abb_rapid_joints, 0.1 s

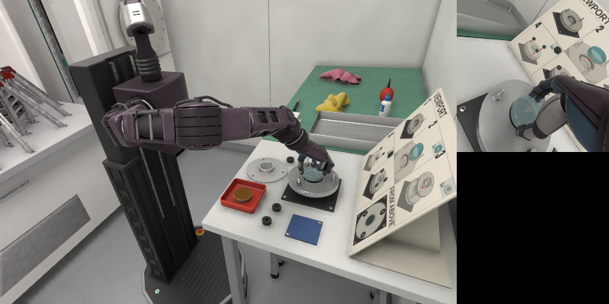R joints 107 17 -115 100 -115 51 -105, 532 53 932, 0 0 -100, 93 38 0, 50, tips 13 8 105, 20 70 105, 5 70 105, -9 36 47, -18 35 43. Torso joints 615. Base. Camera 647 -600 1432, -43 72 -54, 88 46 -10
MoveAbsJ [106.9,16.7,-115.4,99.9,-115.5,51.3,-104.7], vmax, fine, tool0;
g_MoveTo 49.5;
Set_thumb [12.6,7.8,104.7];
Set_index [19.9,69.8,105.3];
Set_middle [5.1,70.0,105.2];
Set_ring [-8.9,35.7,46.8];
Set_little [-18.3,34.8,43.2];
Set_torso [615.3];
Set_base [0.0,0.0,0.0];

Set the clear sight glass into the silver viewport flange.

MoveAbsJ [106.7,16.5,-115.6,99.5,-115.3,51.4,-105.1], vmax, fine, tool0;
g_MoveTo 34.7;
Set_thumb [13.6,29.2,101.9];
Set_index [18.9,59.1,104.3];
Set_middle [5.1,59.2,103.2];
Set_ring [-9.1,36.0,46.4];
Set_little [-18.0,34.8,43.3];
Set_base [-0.1,0.1,0.0];
